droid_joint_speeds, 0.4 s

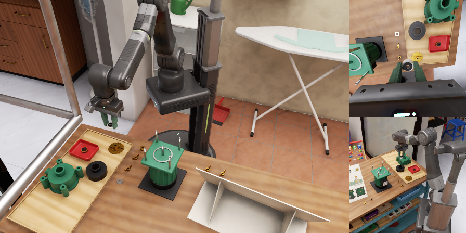R joints -49 36 73 0 71 5, 461 365 255, 0 0 -100, 70 -71 0, 29. Torso joints 483. Base. Camera 553 1203 1037, -29 -68 -67, -92 38 2

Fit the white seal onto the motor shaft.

[-0.42, -0.02, -0.04, 0.00, 0.07, 0.42, 1.00, 0.000, 0.000, 0.000, 0.000]
